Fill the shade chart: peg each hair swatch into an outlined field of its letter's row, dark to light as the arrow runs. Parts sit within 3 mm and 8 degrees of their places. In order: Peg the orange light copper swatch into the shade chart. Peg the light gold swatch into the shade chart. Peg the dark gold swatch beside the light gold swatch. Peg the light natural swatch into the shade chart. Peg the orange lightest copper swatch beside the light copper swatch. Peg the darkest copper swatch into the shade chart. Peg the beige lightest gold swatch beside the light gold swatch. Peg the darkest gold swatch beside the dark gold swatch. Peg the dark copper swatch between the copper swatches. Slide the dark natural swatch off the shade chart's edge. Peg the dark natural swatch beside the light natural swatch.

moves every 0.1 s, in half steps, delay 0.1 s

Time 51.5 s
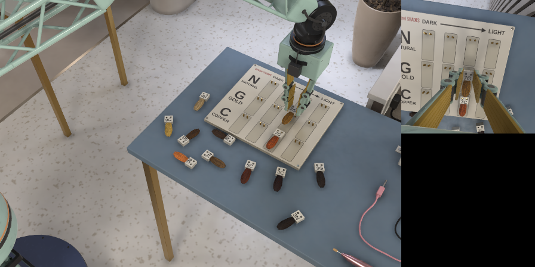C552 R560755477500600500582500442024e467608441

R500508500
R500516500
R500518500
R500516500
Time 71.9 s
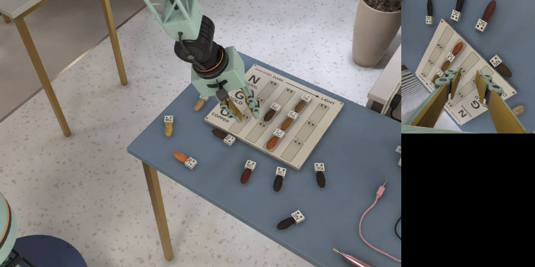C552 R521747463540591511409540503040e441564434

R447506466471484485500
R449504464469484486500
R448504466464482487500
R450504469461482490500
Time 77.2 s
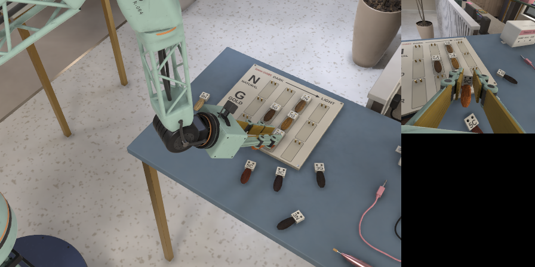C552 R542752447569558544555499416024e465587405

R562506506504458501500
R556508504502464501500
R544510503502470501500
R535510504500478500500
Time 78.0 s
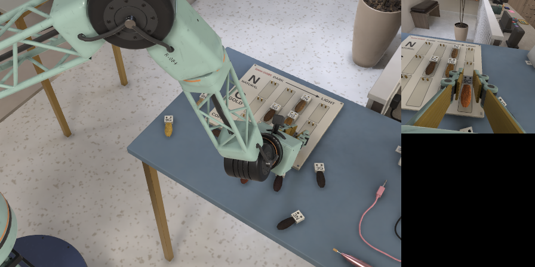C552 R559755449547558567582500442024e472598391

hold
hold
R502510501
R503518499
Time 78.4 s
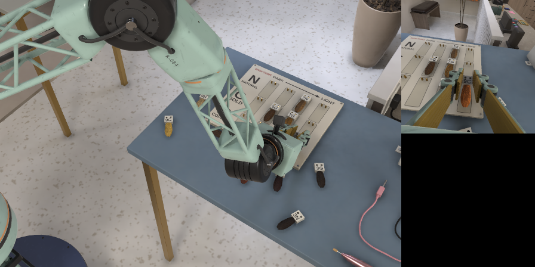C552 R559755449547557567582500442024e472598391

R503520499
R500516500
R498514499
R500514500
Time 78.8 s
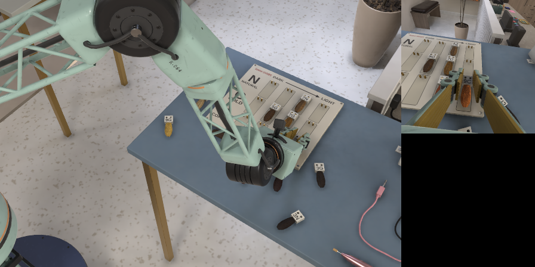C552 R559758449547557567582500442024e473601391

R500514500
R500516500
R500512500
hold
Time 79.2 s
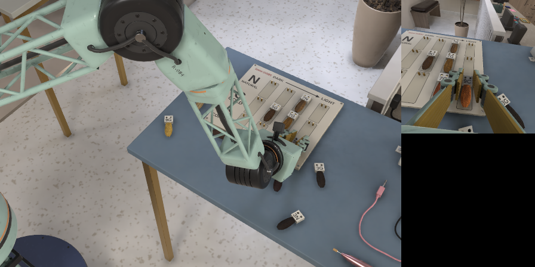C552 R559761449547557567582500443024e474604391

hold
R500504500500500500515
hold
hold
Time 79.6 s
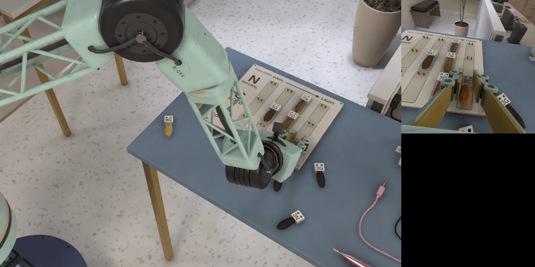C552 R559761449547557567582500442024e475604391

hold
hold
hold
R500494500
R500486500
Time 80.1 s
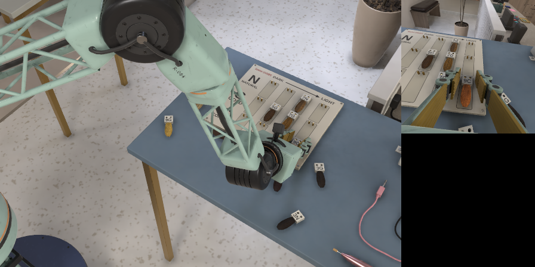C552 R559762449547557567582500442040e475604391

R492476486500494500500
R478472462500486500500
R463474431502476501500
R449484407504464501500
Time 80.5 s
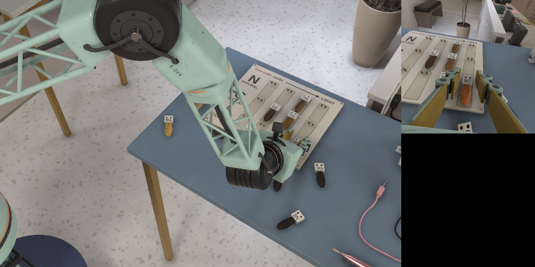C552 R557758446545557568584499446040e473601388

R446502403504462501500
R454520417504468501500
R473530452502480501500
R488538481502488501500
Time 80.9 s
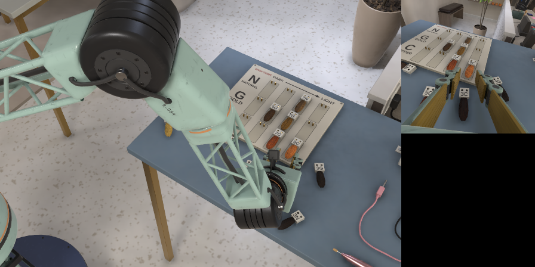C552 R548757428530556577594499465040e473602369

R497532497
R500524500
R500512500
hold
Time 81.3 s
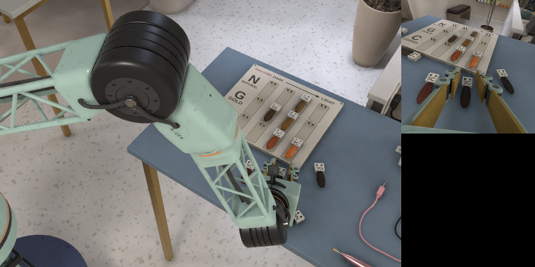C552 R546763426525556579595500470040e475609366

hold
hold
hold
R500500500500500500460
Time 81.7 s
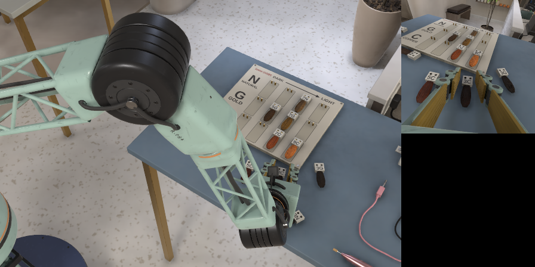C552 R546764426525556579595500470040e476610366

hold
hold
hold
hold
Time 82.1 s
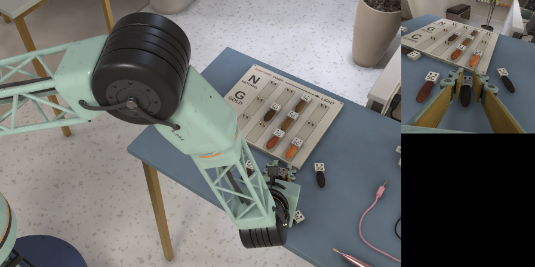C552 R546764426525556579595500470025e476610366

hold
R500494500
R500482500
R495468509500502500500
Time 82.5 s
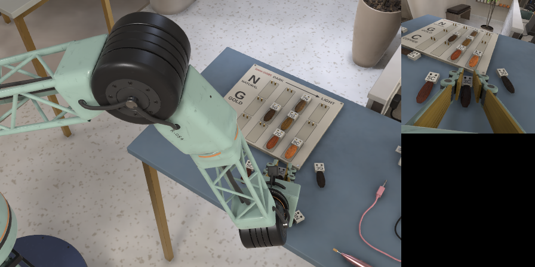C552 R546763426525556579595500470024e476610366

R489460524499504502500
R479460546499508502500
R470464564498510499500
R462472582500514500500
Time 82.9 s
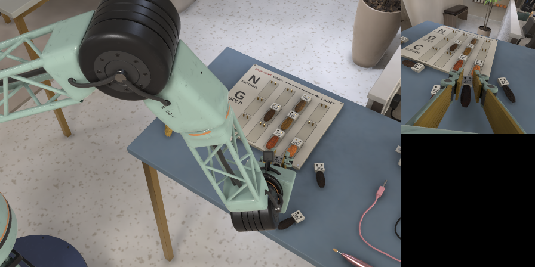C552 R543756432529556578594500465024e473601370

R453482598500516500500
R448490607500516500500
R447500610500516500500
R451504605501516503500
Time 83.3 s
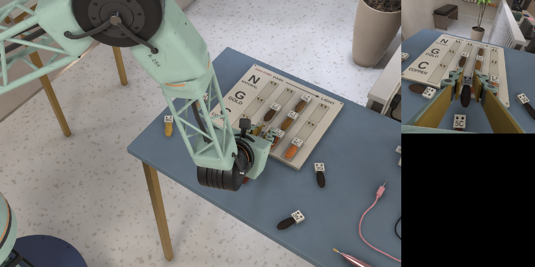C552 R533752452538556573589499454024e469592387

R457508593502514501500
R464508574500512500500
R470510557500510500500
R478508543500506500500
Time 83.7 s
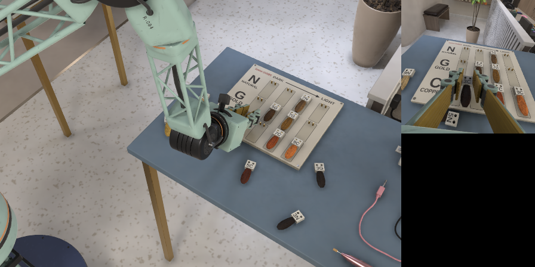C552 R525753470545556569584500445024e466590407

R488506527502504501500
R494502515502502501500
R498502506
hold
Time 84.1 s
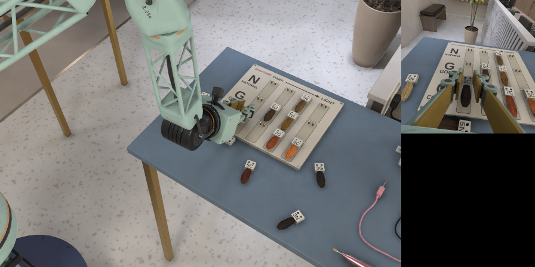C552 R523755475547556568582500443024e465590414

hold
hold
R500506500
R500514500
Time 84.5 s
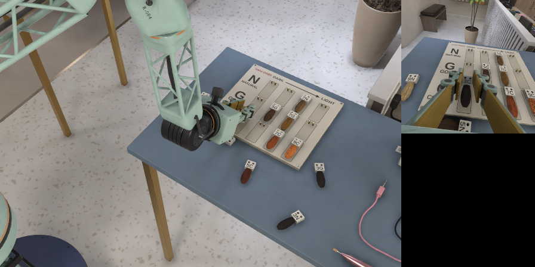C552 R522755475547556568582501443024e465591414

R500518500
R501516498
R501514498498502499500
R500514500
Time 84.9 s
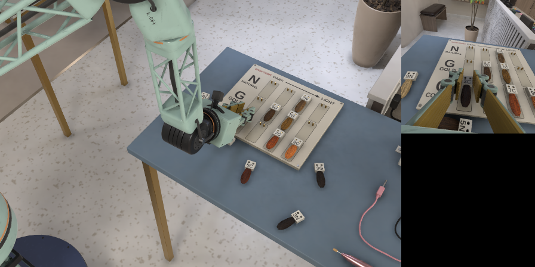C552 R523758475547556568582501443024e467594414

R500516500
R500516500
R500512500
hold
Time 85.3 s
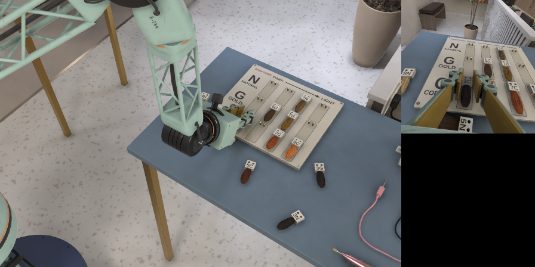C552 R523761475548556568582500442024e468596415

hold
R500502500500500500515
hold
hold
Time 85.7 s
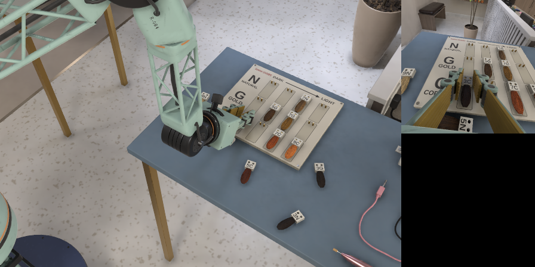C552 R523761475548556567582500442030e468597415

hold
hold
R500490500
R497480501500498500500
R483470500500494500500
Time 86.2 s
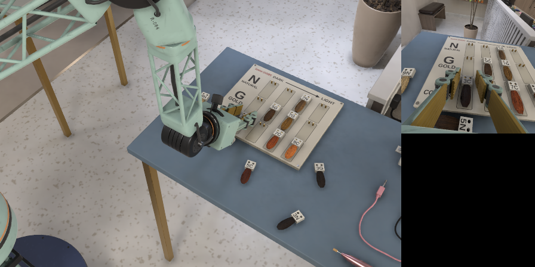C552 R523761475548556568582500442040e468596415

R466468500500490500500
R445470499500482500500
R427474501500476500500
R410484501501468503500
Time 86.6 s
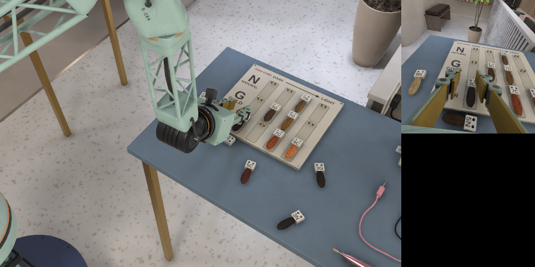C552 R516755475544556570585499448040e465590413

R395490502501464503500
R389494502501462503500
R387498501501460503500
R387504501503460503500
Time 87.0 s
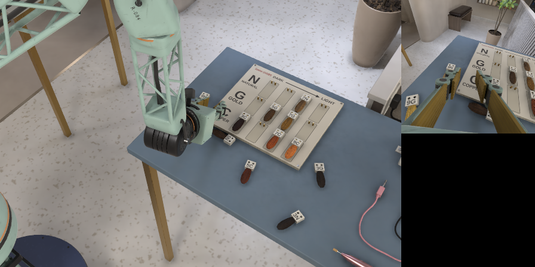C552 R496752475528557577594499467040e464586409

R391508501503460503500
R402514500503464503500
R419520500501470503500
R441530500501476503500
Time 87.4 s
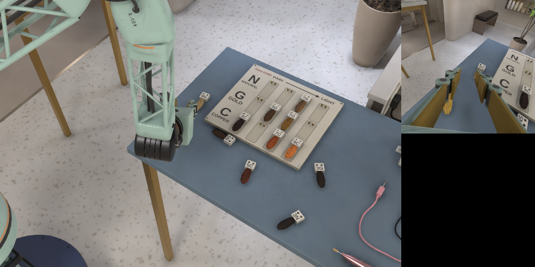C552 R474753476509556582600499490040e465587406

R459538502501482503500
R478542501
R491538501
R498526499499498502500
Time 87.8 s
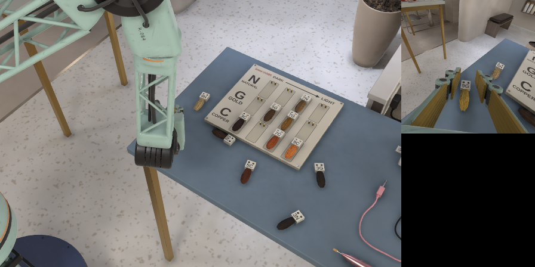C552 R465761476499556583600499502040e470597406

R500518500
hold
R500504500
hold
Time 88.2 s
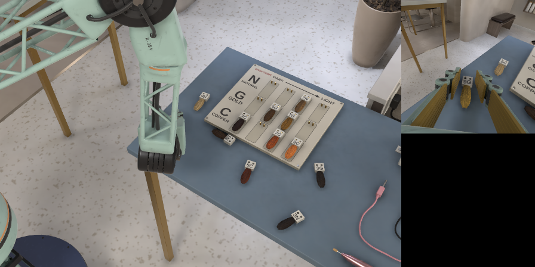C552 R464764476498556583600500503040e471599406

hold
R500500500500500500460
hold
hold
hold
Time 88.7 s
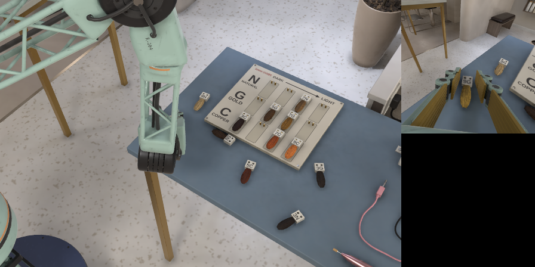C552 R465764476498556583600500503036e471599406

hold
hold
R500494500
R500482500
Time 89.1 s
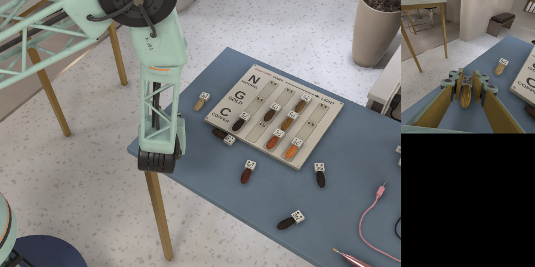C552 R465764476498556583600500503024e471599406

R509468499500502500500
R527460497500504500500
R550460497500506500500
R572464495500510500500
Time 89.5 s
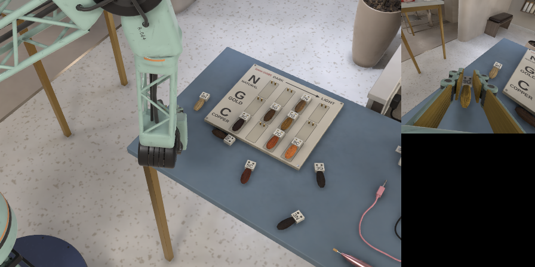C552 R468757475500556583600500500024e468593405

R592472493500516500500
R610482491501522498500
R620490491501524498500
R625494490501524498500
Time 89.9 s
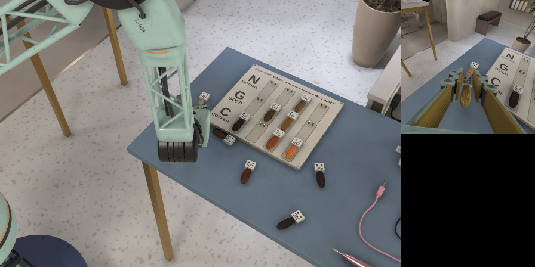C552 R488752474508556582600501490024e466588403

R623498490501524496500
R623500490499526496500
R626500489499528496500
R625500490499528497500
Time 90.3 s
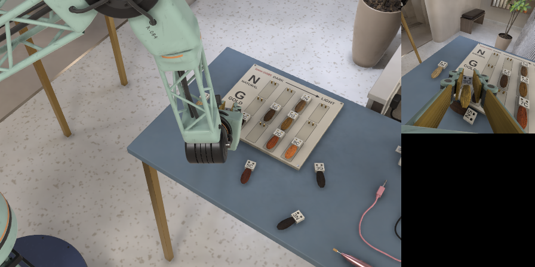C552 R513752472519556581597502476024e467590401

R625500490499526497500
R623500490499526496500
R623500490499528496500
R625504490499528496500
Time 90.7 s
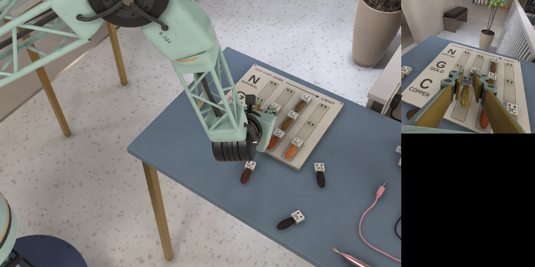C552 R539752470531556577592502462024e469594400

R619508490497526497500
R604508489498524495500
R586508493499522496500
R568508495499518496500
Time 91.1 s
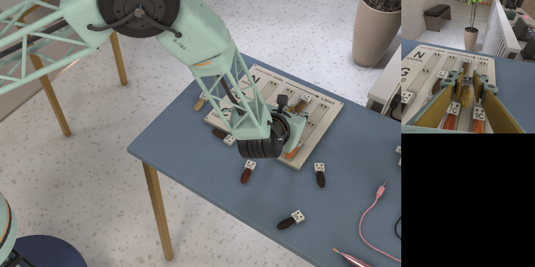C552 R562753467541556572586501449024e472600401

R548508496499512497500
R530506498499508497500
R517506500
hold
